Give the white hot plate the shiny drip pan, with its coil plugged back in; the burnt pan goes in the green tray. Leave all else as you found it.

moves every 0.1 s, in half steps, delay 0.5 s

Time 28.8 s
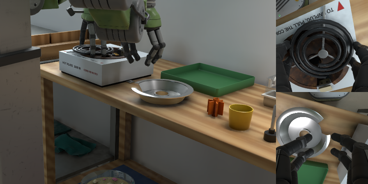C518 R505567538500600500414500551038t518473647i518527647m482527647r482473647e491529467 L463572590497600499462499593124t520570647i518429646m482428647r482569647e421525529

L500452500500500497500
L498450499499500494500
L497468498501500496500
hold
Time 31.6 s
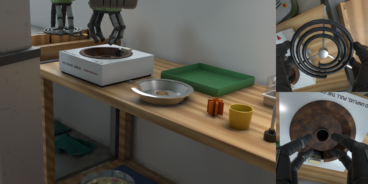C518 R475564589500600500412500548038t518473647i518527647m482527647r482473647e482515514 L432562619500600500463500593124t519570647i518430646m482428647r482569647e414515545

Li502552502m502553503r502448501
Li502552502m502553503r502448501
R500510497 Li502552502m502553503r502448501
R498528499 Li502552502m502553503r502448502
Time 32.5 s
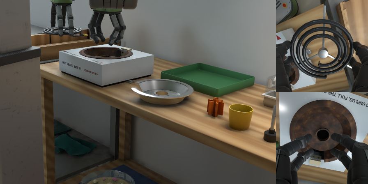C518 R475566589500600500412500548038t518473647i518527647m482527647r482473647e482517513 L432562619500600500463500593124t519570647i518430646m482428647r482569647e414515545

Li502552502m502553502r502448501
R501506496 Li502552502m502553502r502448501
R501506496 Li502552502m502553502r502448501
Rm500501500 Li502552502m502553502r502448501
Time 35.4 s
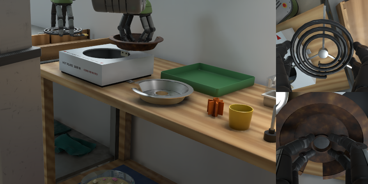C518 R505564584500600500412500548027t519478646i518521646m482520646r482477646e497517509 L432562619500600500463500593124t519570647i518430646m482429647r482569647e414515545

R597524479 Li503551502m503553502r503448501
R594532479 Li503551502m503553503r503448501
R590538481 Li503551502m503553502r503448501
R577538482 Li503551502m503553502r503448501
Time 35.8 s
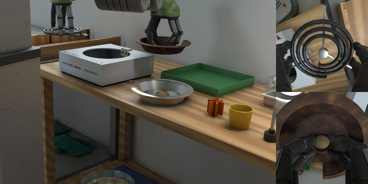C518 R528566580500600500412500548027t519478646i518521646m482520646r482477646e507516507 L432562619500600500462500593124t519570647i518430646m482428647r482569647e414515545

R558530487 Li503551502m503553502r503448501
R535516491 Li503551502m503553502r503448501
R512504494 Li503551502m503553502r503448501
Ri500492498m500492498r500505500 Li503551502m503553502r503448501
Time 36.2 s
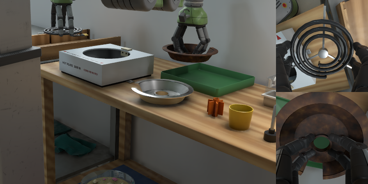C518 R549572576500600500412500548027t519478646i518521646m482520646r482477646e516517507 L432562619500600500463500593124t518570647i518430646m482428647r482569647e414515545

Li503551502m503553502r503448501
Li503551502m503553502r503448501
Li503551502m503553502r503448501
Li503551502m503553502r503448501
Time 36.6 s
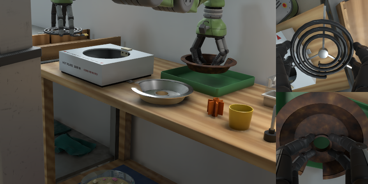C518 R560578574500600500412500548027t519478646i518521646m482520646r482477646e521517507 L432562619500600500463500593124t518570647i518430646m482428647r482569647e414515545

Li503551502m503553502r503448501
Rr500506498 Li503551502m503553502r503448501
Li503551502m503553502r503448501
Li503551502m503553502r503448501
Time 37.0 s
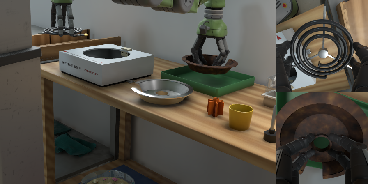C518 R560578574500600500412500548027t519478647i518521646m482520646r482477647e521517507 L432562619500600500463500593124t518570647i518430646m482428647r482569647e414515545

Li503551502m503553502r503448501
R498500499 Li503551502m503553502r503448501
R497512500 Li503551502m503553502r503448501
R497526500 Li503551502m503553502r503448501
R498536499 Li503551502m503553502r503448501
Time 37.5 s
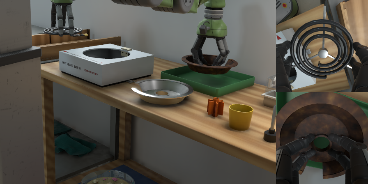C518 R560578574500600500412500548027t519478647i518521646m482520646r482477647e521517507 L432562619500600500463500593124t518570647i518430646m482428647r482569647e414515545

R498540499 Li503551502m503553502r503448501
R498534499 Li503551502m503553502r503448501
R500522497 Li503551502m503553502r503448501
R500508497 Li503551502m503553502r503448501
Rt500507497m501493498 Li503551502m503553502r503448501
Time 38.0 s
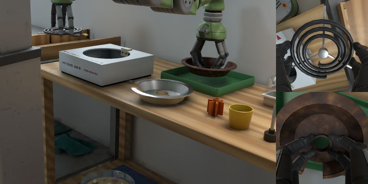C518 R560582575500600500412500548027t519478647i518521646m482520646r482477647e520519508 L432562619500600500463500593124t518570647i518430646m482428647r482569647e414515545

Li503551502m503553502r503448501
Li503551502m503553502r503448501
Rt500505499i500494498m500494499r500504499 Li503551502m503553502r503448501
Rt500502500i500498500m500498500r500501500 Li503551502m503553502r503448501
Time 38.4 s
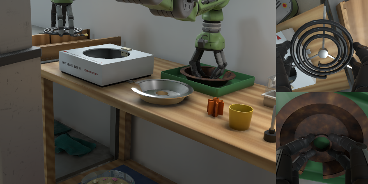C518 R560589575500600500412500548027t519478647i518521646m482520646r482477646e521520508 L432562619500600500463500593124t518570647i518430646m482428647r482569647e414515545

R500498497t500499500i500501500m500501500r500499500 Li503551502m503553502r503448501
R498496496t500499500i500501500r500499500 Li503551502m503553502r503448501
R500490497500498500500t500498500i500502500m500502500r500498500 Li503551502m503553502r503447501
R500474497500486500500t500498500i500502500m500502500r500498500 Li503551502m503553502r503447501
R498456496500470500500t500497500i500503500m500503500r500498500 Li503551502m503553502r503447501
R493442489500450500500t500498500i500503500m500505500 Li503551502m503553502r503447501
R485436481500436500500r500499500 Li503551502m503553502r503447501
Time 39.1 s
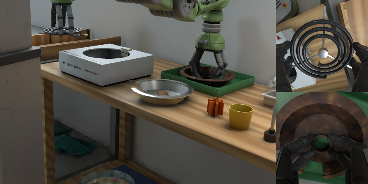C518 R560589575500600500412500548030t519476647i518522646m482521647r482476647e520521508 L432562619500600500463500593124t518570647i518430646m482428647r482569647e414515545

R468452463500430500500i500502500 Li503551502m503553502r503447501
R452474448499428502500 Li503551502m503553502r503447501
R442492435497426500500 Li503551502m503553502r503447501
R435500430497426500500 Li503551502m503553502r503447501
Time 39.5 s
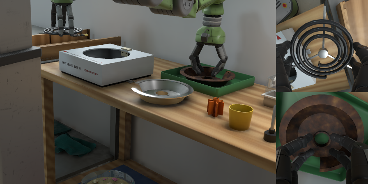C518 R559580574500600500404500527036t519473647i518525646m482524647r482474647e520518507 L432562619500600500463500593124t518570647i518430646m482428647r482569647e414515545

R432504427499428502500 Li503551502m503553502r503447501
R433506426499428502500 Li503551502m503553502r503447501
R433506426499426502500 Li503551502m503553502r503447501
R434506429497426500500 Li503551502m503553502r503447501
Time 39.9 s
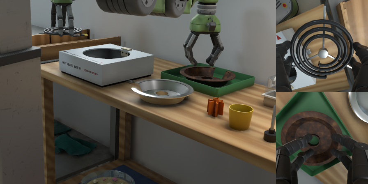C518 R550573564501600501404501473038t519473647i518527646m482527647r482474647e512520496 L432562619500600500463500593124t518570647i518430646m482428647r482569647e414515545

R434506429497428500500e458510430 Li503551502m503553502r503447501
R435504430499430502500e463522431 Li503551502m503553502r503447501e500498503
R448504442499444502500 Li503551502m503554502r502447501
R463504459497460500500 Li502551502m503554502r502447501
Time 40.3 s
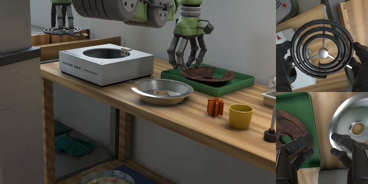C518 R535574549500600501432501427038t519473647i518527646m482527647r482473647e501523479 L432562619500600500462500593124t518570647i518430646m482428647r482569647e414515545

R480502477497478500500 Lt498467504i502551502m502554502r502447501
Li502551502m502554502r502447501
Li502551502m502554502r502447501
Li502551502m502554502r502447501
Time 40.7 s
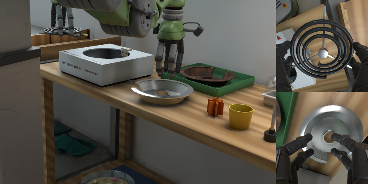C518 R522575535501600501475501403038t519473647i518527646m482527647r482473647e493526464 L432562619500600500462500593124t518570647i518430646m482428647r482569647e414514545

R501504496 Li502551502m502554502r502447501
R500520497 Li502551502m502554502r502447501
R500540500 Li502551502m502554502r502447501
R502554501 Li502551502m502554502r502447501
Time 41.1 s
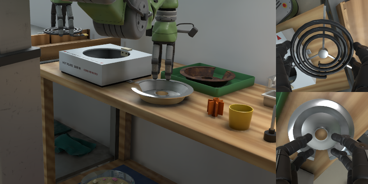C518 R520575532500600500485500401038t519473647i518527646m482527647r482473647e492526462 L432562619500600500463500593124t519570647i518430646m482428647r482569647e414514545

R503560500 Li502551502m502554502r502447501
R501548498 Li502551502m502554502r502447501
R500530497 Li502551502m502554502r502447501
R500514497 Li502551502m502554502r502447501
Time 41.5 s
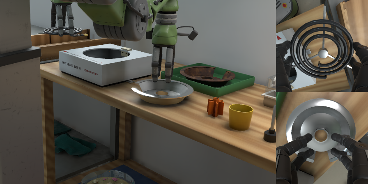C518 R520580532500600500485500401038t519473647i518527646m482527647r482473647e492528462 L432562619500600500463500593124t519570647i518430646m482428647r482569647e414514545

Li502551502m502554502r502447501
Rt499500500r500498500 Li502551502m502554502r502447501
R500508497r500498501 Li502551502m502554502r502447501
Rt500503500i500498500m500498500r500502500 Li502551502m502554502r502447501
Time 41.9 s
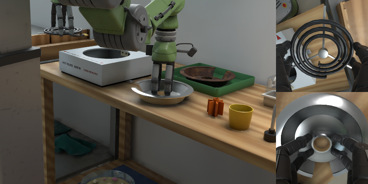C518 R520590533500600500485500401038t519473647i518527646m482528646r482474646e492533461 L432562619500600500463500593124t519570647i518430646m482428647r482569647e414514545

Rt500505500i500496500m500496500r500504500 Li502551502m502554502r502447501
Li502551502m502554502r502447501
Rt500505500i500496500r500504500 Li502551502m502554502r502447501
Rt500505500i500496500m500496500r500504500 Li502551502m502554502r502447501
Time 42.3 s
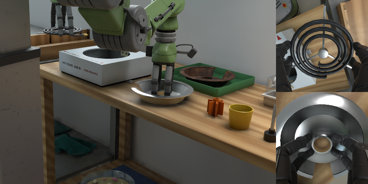C518 R520590533500600500485500401037t518474646i518527646m482528646r482474646e492533462 L432562619500600500463500593124t519570647i518430646m482428647r482569647e414514545

Rt500505500 Li502551502m502554502r502447501
Rt500505500i500501500m500496500r500499500 Li502551502m502554502r502447501
Rt500502500i500497500m500498500r500502500 Li502551502m502554502r502447501
Rt500505498i500492498m500492498r500507498 Li502551502m502554502r502447501
Rt500506497i500490497m500491497r500509497 Li502551502m502554502r502447501
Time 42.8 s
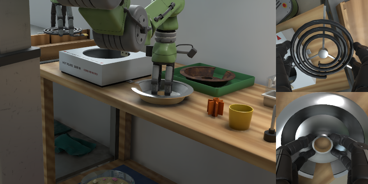C518 R521590533500600500485500401027t518480647i518523646m482525646r482478646e492533462 L432562619500600500462500593124t519570647i518430646m482428647r482569647e414514545

Rm500491498r500508498 Li502551502m502554502r502447501
R499500494t500505498i500492498 Li502551502m502554502r502447501
R499488494499502502500 Li502551502m502554502r502447501
R498468496500514500500 Li502551502m502554502r502447501
R500450497501528498500 Li502551502m502554502r502447501
R500436497500540500500 Li502551502m502554502r502447501
R498428499500548500500 Li502551502m502554502r502447501
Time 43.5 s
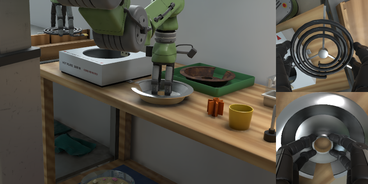C518 R520590533500600500485500401024t519482646i518521646m482523646r482480646e492533461 L432562619500600500463500593124t519570647i518430646m482428647r482569647e414515545

R495428504500550500500 Li502551502m502554502r502447501
R491434511499552502500 Li502551502m502554502r502447501
R483448522499554502500 Li502551502m502554502r502447501
R472462534500554500500 Li502551502m502554502r502447501
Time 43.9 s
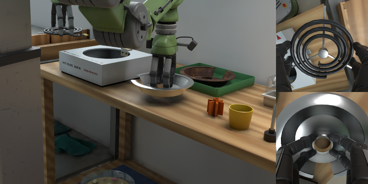C518 R520580533500600500466500406024t519482646i518521646m482523646r482480646e492530462 L432562619500600500463500593124t519570647i518430646m482428647r482569647e414514545

R458478548500556500500 Li502551502m502554502r502447501
R448492561500560500500 Li502551502m502554502r502447501
R443498567500560500500e496498558 Li502551502m502554502r502447501
R443500570502560501500e495490559 Li502551502m502554502r502447501
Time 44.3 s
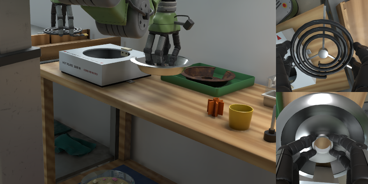C518 R518567536500600500432500427024t519482646i518521646m482523646r482480646e493525466 L432562619500600500463500593124t519570647i518430646m482428647r482569647e414514545

R443500570502560501500e492488559 Li502551502m502554502r502447501
R442502569502560501500 Li502551502m502554502r502447501
R442500569503560500500 Lt498468504i502551502m502554502r502447501
R442500569503560500500 Li502551502m502554502r502447501
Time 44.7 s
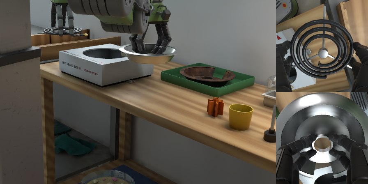C518 R508564548501600499407500463024t519482646i518521646m482523646r482480646e493525477 L432562619500600500463500593124t519570647i518430646m482428647r482569647e414514545

R442500569502560501500 Li502551502m502554502r502447501
R442502569502560501500 Li502551502m502554502r502447501
R443502570503560500500 Li502551502m502554502r502447501
R447500565504558501500 Li502551502m502554502r502447501
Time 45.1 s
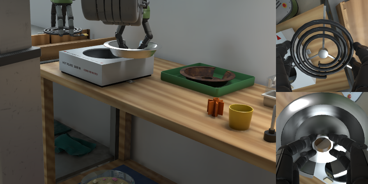C518 R495565564501600499400501508024t519482646i518521646m482523646r482480646e491524491 L432562619500600500463500593124t519570647i518430646m482429647r482569647e414514545

R458498551504546501500e483482545 Li502551502m502554502r502447501
R472498534503532502500 Li502551502m502554502r502447501
R485498516502518501500e497492513 Li502551502m502554502r502447501e501508506
Li502551502m502554502r502447501
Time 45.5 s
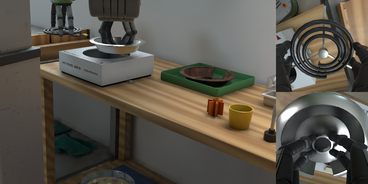C518 R482566580501600498414502552024t519482646i518521646m482523646r482480646e486523507 L432562619500600500463500593124t519570647i518430646m482429647r482569647e414514545

Li502551502m502554502r502447501
R502498497502498501500 Li502551502m502554502r502447501
R500502497 Li502551502m502554502r502447501
R501518496 Li502551502m502554502r502447501
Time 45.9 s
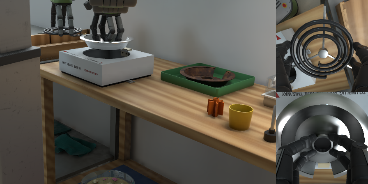C518 R475565589500600499431501572024t519482646i518521646m482523646r482480646e482520514 L432562619500600500463500593124t519570647i518430646m482429647r482569647e414515545

R502534497 Li502551502m502554502r502447501
R504544495 Li502551502m502554502r502447501
R502544497 Li502551502m502554502r502447501
R501538496 Li502551502m502554502r502447501
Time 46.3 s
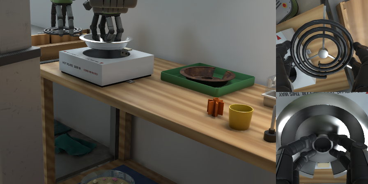C518 R475566589500600500431500572024t519482646i518521646m482523646r482480646e482520514 L432562619500600500463500593124t519570647i518430646m482429647r482569647e414515545

R501524496 Li502551502m502554502r502447501
R501510496 Li502551502m502554502r502447501
R500502497 Lt499468504i502551502m502554502r502446501
Li502551502m502554502r502446501
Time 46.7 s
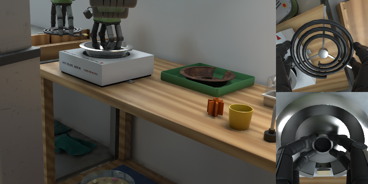C518 R475575589500600500430500572024t519482646i518521646m482523646r482480646e483524513 L432562619500600500463500593124t519570647i518430646m482429647r482569647e414515545

Li502551502m502554502r502446501
Rt500503499i500494498m500494498r500506498 Li502551502m502554502r502446501
R502500497t500501500i500498500m500498500r500502500 Li502551502m502554502r502446501
Rt500499500i500501500m500501500r500499500 Li502551502m502554502r502446501
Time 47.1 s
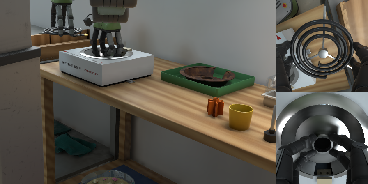C518 R475578589500600500431500572024t519482646i518521646m482523646r482480646e483526513 L432562619500600500463500593124t519570647i518430646m482429647r482569647e414515545

R501496496t500499500i500501500m500501500r500499500 Lt498468504i502551502m502554502r502446501
R501492496t500498500i500502500m500502500r500498500 Li502551502m502554502r502446501
R500472497t500498500i500502500m500502500r500498500 Li502551502m502554502r502446501
R502452494t500496500i500504500m500504500r500496500 L502496494i502551502m502554502r502446501
R514436475t500495500i500503500m500502500 L514496485500496500500i502551502m502554502r502446501
R525434454r500497500 L531496473500492500500i502551502m502554502r502446501
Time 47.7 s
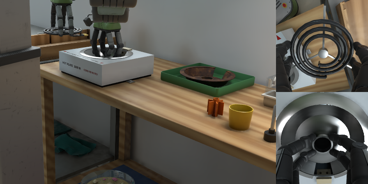C518 R475578589500600500431500572026t519480646i518522646m482524646r482479646e483526513 L432562619500600500463500593124t519570647i518430646m482429647r482569647e414515545

R539456429t500497500m500499500 L551498454500486500500i502551502m502554502r502446501
R550484410 L566498440500482500500i502551502m502554502r502446501
R556498402 L573498435500480500500i502551502m502554502r502446501
R556500402 L576498435500480500500i502551502m502554502r502446501
